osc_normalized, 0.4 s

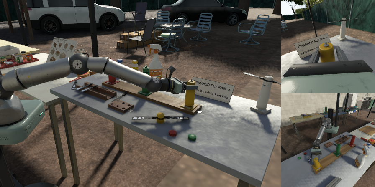R 960 121 142, 93 33 -16, 33 -94 0, 51. Base. Camera 684 -921 566, 1 91 -41, 100 -1 0

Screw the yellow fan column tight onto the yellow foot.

[0.116, 0.107, 0.003, 0.001, 0.002, 0.005, 0.08, 0.000, 0.000, 0.000]
